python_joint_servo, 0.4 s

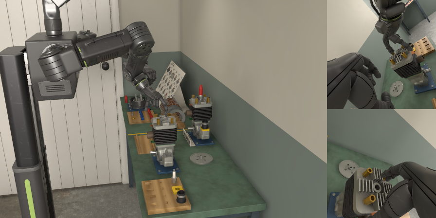R joints 107 -7 -126 102 74 -81 146, 451 34 254, 4 -2 -100, 82 -57 4, 81, tips 12 -11 103, 20 89 104, 5 90 105, -8 34 55, -18 32 50. L joints 80 80 -94 114 129 -37 -61, 447 228 313, 12 -29 -95, -35 88 -31, 18, tips 14 -18 90, 14 -60 91, 5 -36 62, -8 -34 55, -18 -32 50. Torso joints 855. Base. Camera 230 -1392 776, 17 93 -34, 98 -18 -2
right.servo_j([1.868, -0.117, -2.193, 1.785, 1.293, -1.417, 2.546])
right.gripper.move(0.081)
right.move_thumb(0.012, -0.011, 0.103)
right.move_index(0.020, 0.089, 0.104)
right.move_middle(0.005, 0.090, 0.105)
right.move_ring(-0.008, 0.034, 0.055)
right.move_little(-0.018, 0.032, 0.050)
left.servo_j([1.388, 1.389, -1.638, 1.988, 2.255, -0.653, -1.063])
left.gripper.move(0.018)
left.move_thumb(0.014, -0.018, 0.090)
left.move_index(0.014, -0.060, 0.091)
left.move_middle(0.005, -0.036, 0.062)
left.move_ring(-0.008, -0.034, 0.055)
left.move_little(-0.018, -0.032, 0.050)
torso.move(0.855)
base.move(0.000, 0.000, 0.000)

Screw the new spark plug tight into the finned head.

right.servo_j([1.953, 0.009, -2.201, 1.947, 1.193, -1.336, 2.435])
right.gripper.move(0.057)
right.move_thumb(0.012, 0.007, 0.104)
right.move_index(0.020, 0.073, 0.105)
right.move_middle(0.005, 0.077, 0.105)
left.servo_j([1.388, 1.388, -1.639, 1.989, 2.253, -0.652, -1.061])
left.move_middle(0.005, -0.037, 0.062)
left.move_little(-0.017, -0.033, 0.050)
